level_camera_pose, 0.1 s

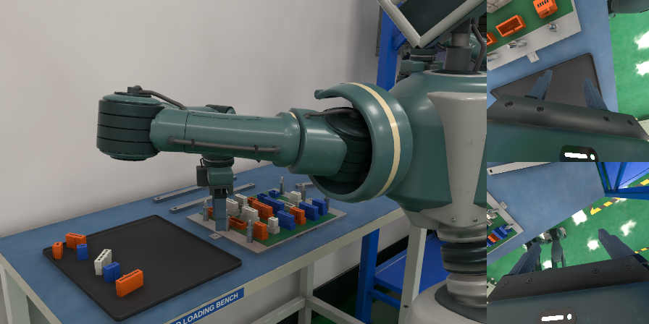R 476 211 1256, 0 100 0, 90 0 43, 110. L -47 393 899, 0 100 1, 15 1 -99, 59. Base. Camera 483, 0 29 96, 100 -1 0
R619553564500600500590500543110 L488598475500600501515501401059 B500500500

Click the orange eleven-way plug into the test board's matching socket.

L476598464500600500490500401059
